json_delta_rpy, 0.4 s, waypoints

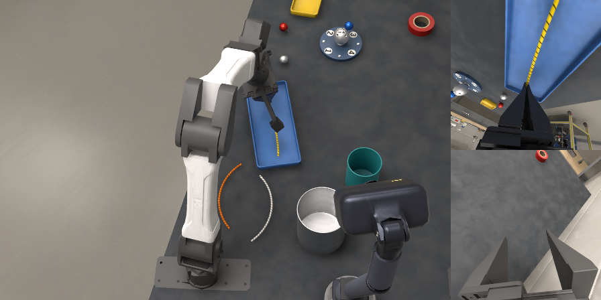R 307 -326 937, 67 16 -73, 63 -63 45, 75. L 481 179 834, 41 -14 -90, -20 95 -24, 1. Camera -525 104 2264, 52 10 -85, 7 -99 -7

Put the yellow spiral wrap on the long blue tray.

{"left": {"rotation": {"roll": -0.1, "pitch": -0.1, "yaw": 0.1}, "grip": 0.45}}
